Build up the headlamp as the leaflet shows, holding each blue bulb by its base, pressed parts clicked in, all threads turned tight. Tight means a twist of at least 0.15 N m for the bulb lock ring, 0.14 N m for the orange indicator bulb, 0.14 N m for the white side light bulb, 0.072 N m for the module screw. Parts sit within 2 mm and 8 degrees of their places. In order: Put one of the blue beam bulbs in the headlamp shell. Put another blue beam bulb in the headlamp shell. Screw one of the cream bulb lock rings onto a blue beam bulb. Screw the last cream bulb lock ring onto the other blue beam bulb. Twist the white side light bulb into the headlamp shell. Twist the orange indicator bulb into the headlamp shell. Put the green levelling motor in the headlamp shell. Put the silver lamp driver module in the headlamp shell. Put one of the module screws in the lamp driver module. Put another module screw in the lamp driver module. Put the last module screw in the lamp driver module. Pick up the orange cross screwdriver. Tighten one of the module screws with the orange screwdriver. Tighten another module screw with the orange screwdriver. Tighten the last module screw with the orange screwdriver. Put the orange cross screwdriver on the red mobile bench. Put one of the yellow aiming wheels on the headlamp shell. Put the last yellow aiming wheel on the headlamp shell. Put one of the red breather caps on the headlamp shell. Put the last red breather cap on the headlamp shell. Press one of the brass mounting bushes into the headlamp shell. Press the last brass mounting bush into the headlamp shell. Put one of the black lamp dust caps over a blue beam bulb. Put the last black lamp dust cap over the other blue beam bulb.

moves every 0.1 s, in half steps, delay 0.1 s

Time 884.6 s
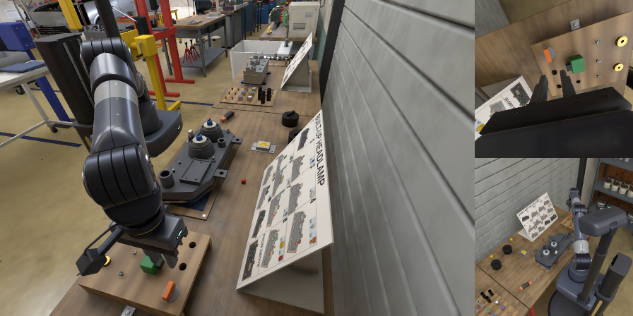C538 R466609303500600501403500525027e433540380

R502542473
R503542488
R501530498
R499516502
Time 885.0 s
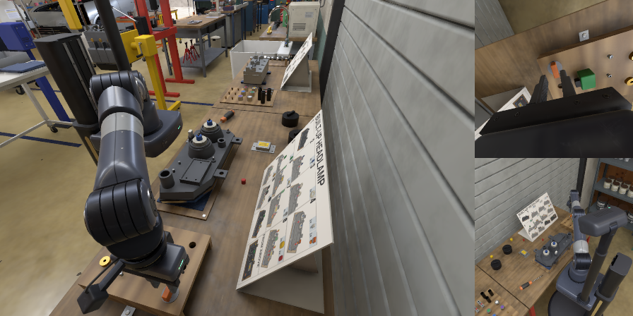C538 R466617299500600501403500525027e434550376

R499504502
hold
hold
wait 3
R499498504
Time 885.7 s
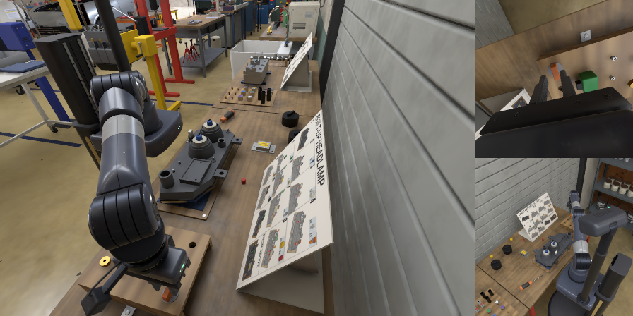C538 R466618299500600501403500525027e434550376

R500496506
hold
hold
hold
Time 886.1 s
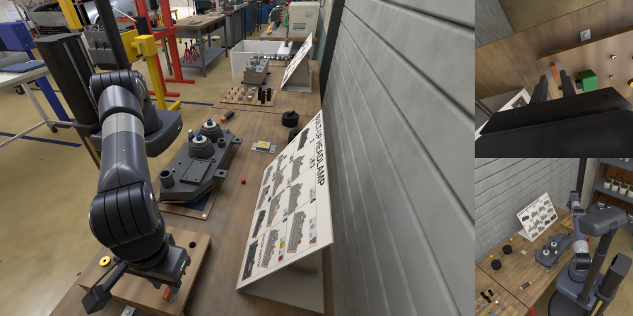C538 R466618299500600501403500525027e434549376

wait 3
R496514500497498501500
R494530500
R496536500
R497532501500500500473
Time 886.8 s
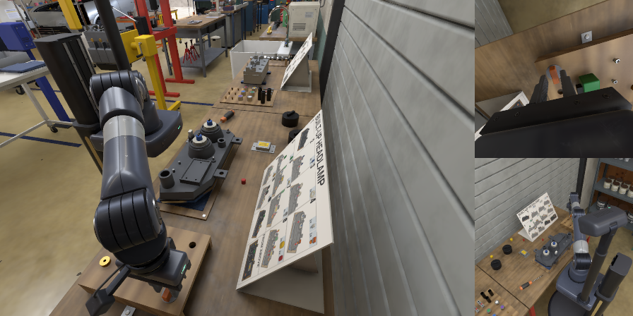C538 R466623299500600500403500525027e434550376

R497518501
hold
R499498504
hold
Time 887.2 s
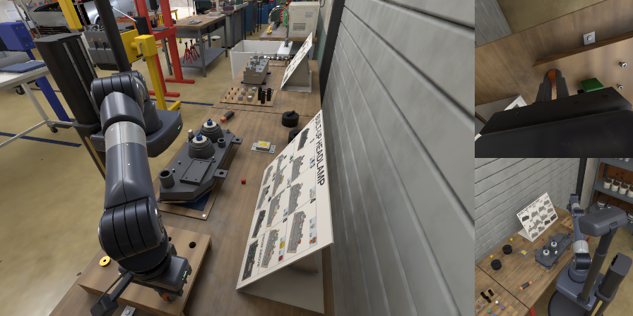C538 R465626299500600500403500525011e434551376

hold
R499474502
R499446502
R498424506498498499500
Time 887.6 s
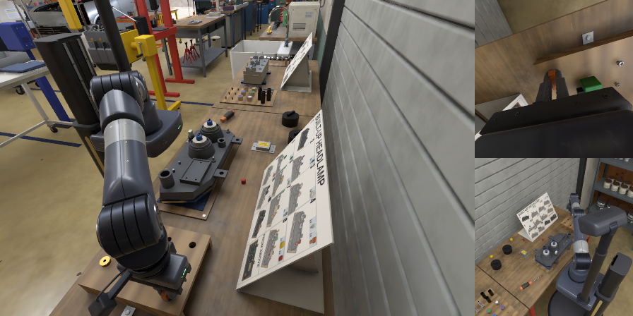C538 R465621299500600500403500525011e434549376

R498418510500494500500
R494430526500482500500
R489450543500470500500
R486462557500462500500
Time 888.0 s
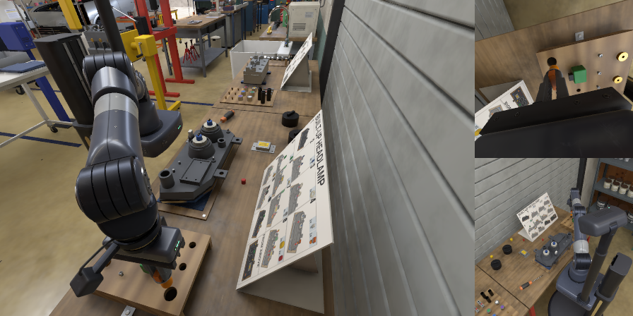C538 R464606304500600499401500511011e432535382

R484474567500456500500
R482474585500446500500
R477468603502436501500
R473466612502434501500
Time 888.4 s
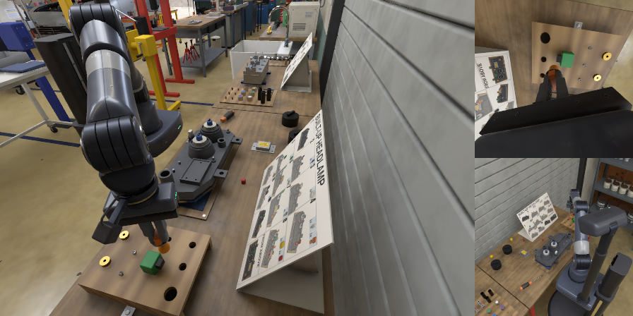C538 R460600322500600499404500471011e428514396

R472468614502436501500
R472466614502438501500
R472466614502436501500
R472466616502436501500
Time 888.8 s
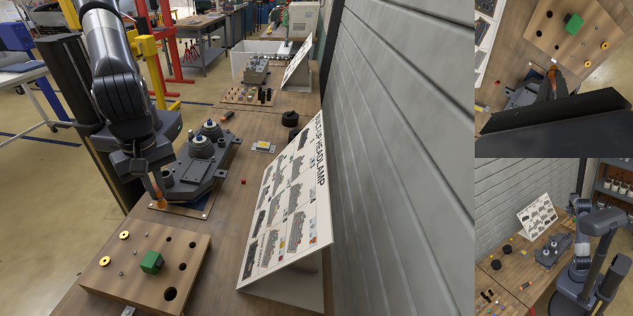C538 R454593347501600499430500428011e421497415

R473468612502440501500
R478472601502446501500
R480480589502452501500
R483502564502466501500
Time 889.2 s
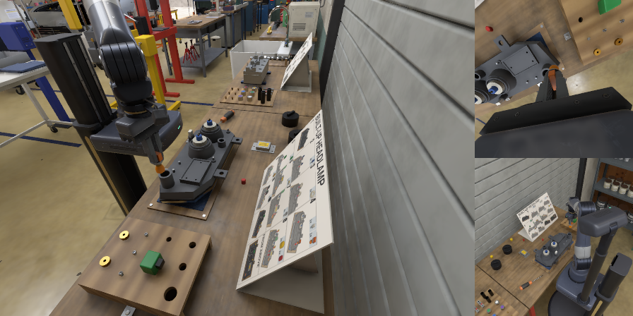C538 R449588369501600499465500406011e413488434

R491524539502478501500
R497536518
R498536506500498500500
R497526501
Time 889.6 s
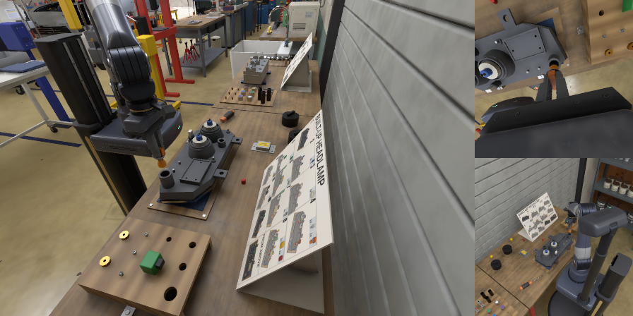C538 R447594375500600500475500403011e413488435

R500510500
R500504500
hold
hold
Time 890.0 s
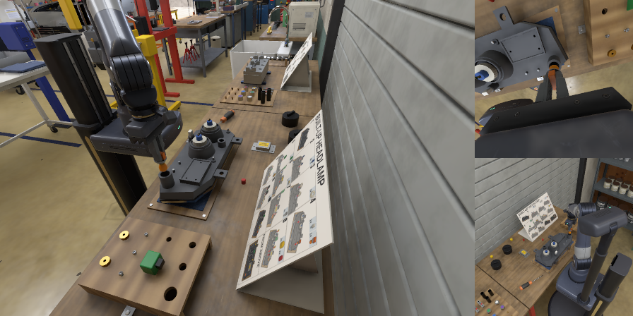C538 R447596375500600500475500403011e414488434

hold
hold
hold
hold
R501500498
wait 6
R497516501500498500500
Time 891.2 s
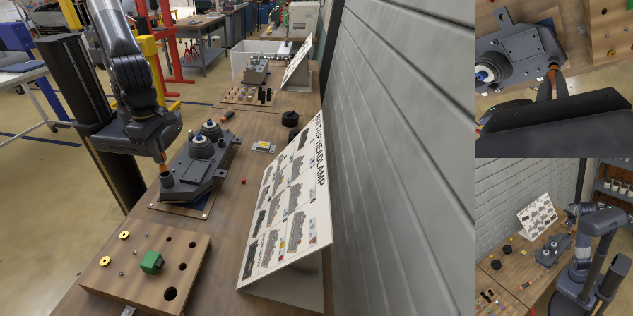C538 R447596375500600500475500403011e414488434

R497532503
R499540504
R499542502
R500534500
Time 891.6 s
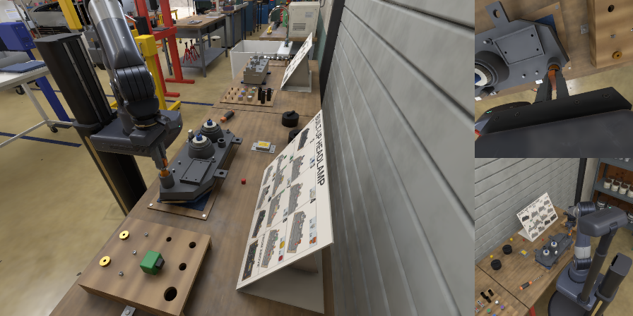C538 R447604375500600500476500403011e416490430

R500526500
R500520500
R499516502
R499510502
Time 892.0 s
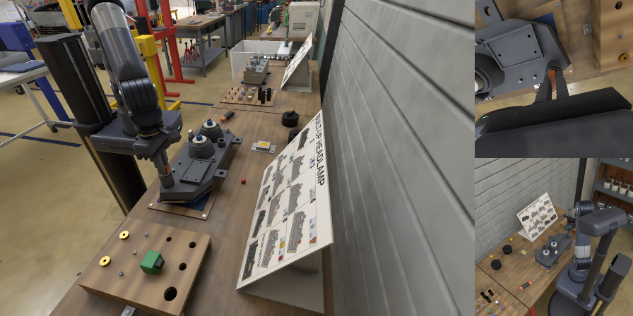C538 R447609375500600500476500403011e418491427

hold
hold
R497502501500540500500
R497504501500580500500
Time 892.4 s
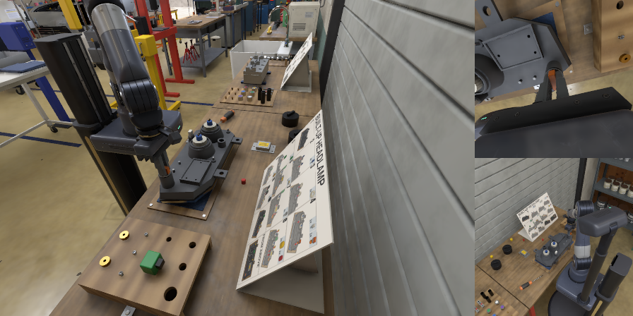C538 R447609375500600500464500407011e418491427

R497504501500600500500
R497504501500610500500
R499502502500612500500
R499502502500608500500
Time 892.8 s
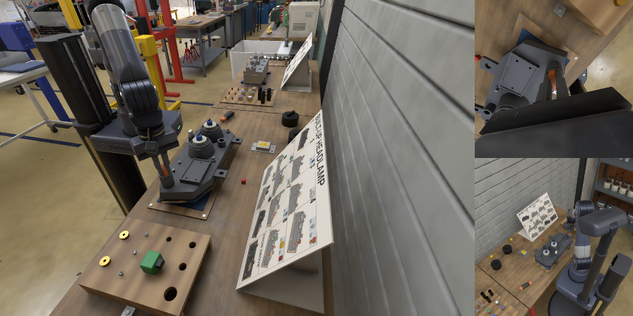C538 R447610375500600499409500459011e418491427

R499502502500594500500
R499502502500572500500
R499502502500550500500
R499502502500534500500
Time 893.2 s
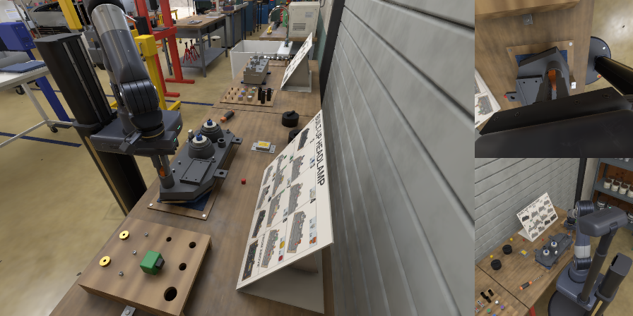C538 R447610375500600499401500514011e418491427

R501502503500522500500
R501502503500516500500
R501502503500512500500
R501502503500508500500
